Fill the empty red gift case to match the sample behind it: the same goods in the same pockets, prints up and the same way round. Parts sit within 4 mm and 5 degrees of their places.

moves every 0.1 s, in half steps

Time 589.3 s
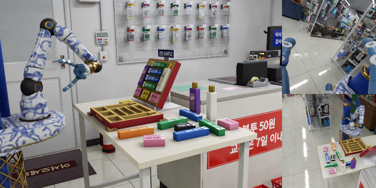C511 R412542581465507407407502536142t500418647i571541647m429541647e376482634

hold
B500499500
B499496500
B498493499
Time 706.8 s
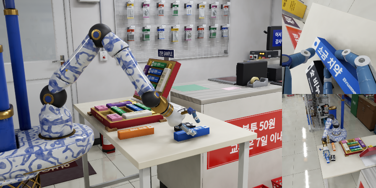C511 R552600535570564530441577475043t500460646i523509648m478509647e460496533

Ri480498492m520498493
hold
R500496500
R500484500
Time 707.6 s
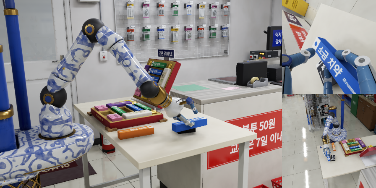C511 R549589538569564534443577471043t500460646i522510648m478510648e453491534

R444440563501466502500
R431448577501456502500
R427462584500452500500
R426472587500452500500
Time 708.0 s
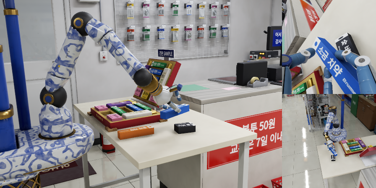C511 R534579555555564553455577455043t500460646i522510648m478510648e442484536

R422478590501450502500
R421484592501448502500
R423488592501448502500
R423490592502450501500
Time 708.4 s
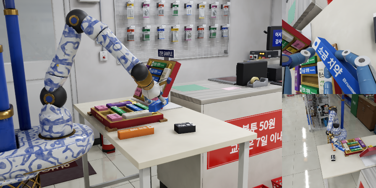C511 R517575575532565569474576441043t500460646i522510647m478510648e437481539

R422496590502450501500
R421500592501448502500
R423502592500448500500
R422506594502450499500
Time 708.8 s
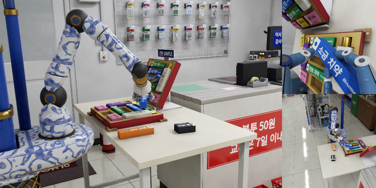C511 R500576595505565576497576435043t500460646i522510647m478510648e436481543

R424510594501450502500
R423516592501450502500
R427524591501452502500
R435530578502458499500
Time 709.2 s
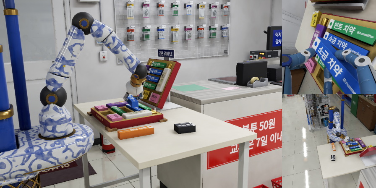C511 R485579613480565574517576438043t500460646i522510647m478510648e440483549

R447536562502468499500
R466536541500480500500
R483530522500488500500
R493518506
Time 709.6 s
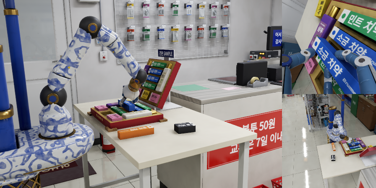C511 R476587622467564569528576442043t500460646i522510647m478510648e447487554

hold
hold
hold
R501502498491500497500
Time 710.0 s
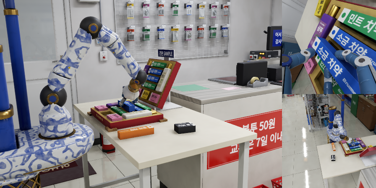C511 R476587622467564569528577442043t500460646i522510647m478510648e447488554

R503506495481502493500
R501514498484502494500
R502520499493500496500
R499514504
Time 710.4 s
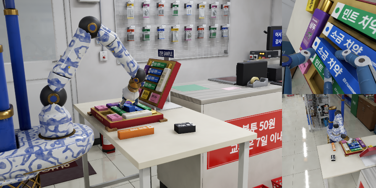C511 R477591622470572563531569435043t500460646i522510647m478510648e445487556

R495506510
hold
R499500502503500503500
R502500499507500504500
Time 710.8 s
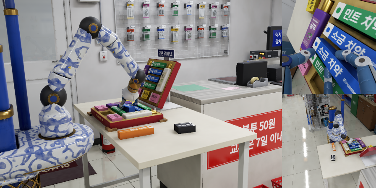C511 R476591623469571564530571436043t500460646i522510647m478510648e446488556

R503502495509500503500
R502504493509500503500
R504504493509500503500
hold
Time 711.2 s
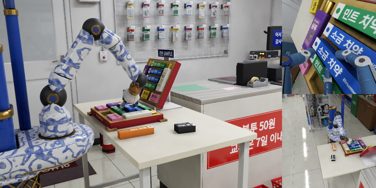C511 R477592622468566568528575441043t500460646i522510647m478510648e449489555

R501500498502500501500
R500500500
hold
R500500500i498501499m502501499
